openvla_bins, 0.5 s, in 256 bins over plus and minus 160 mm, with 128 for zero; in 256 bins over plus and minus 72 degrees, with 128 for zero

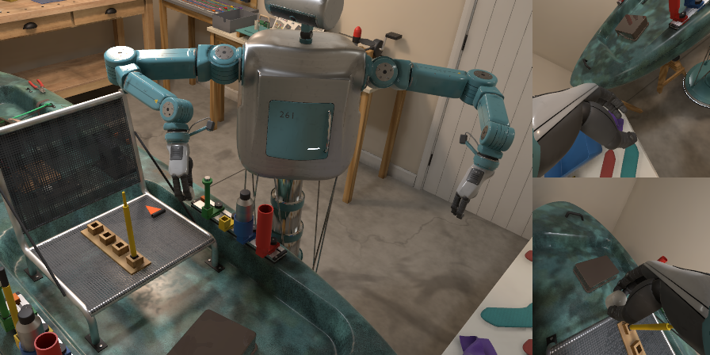R -215 39 1371, 11 79 60, -11 61 -79, 24, tips 15 27 124, 24 66 126, 6 66 126. L 560 82 1422, 13 67 73, 61 -64 47, 40, tips 15 -19 124, 24 -74 125, 6 -74 126. Base. Camera 1066, 6 -83 -55

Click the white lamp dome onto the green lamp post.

128 128 128 128 128 128 26 128 128 128 128 128 128 128 128 128 128 128 128 128 128 128 106 128 128 128 128 128 128 128 128 128 127 141 116
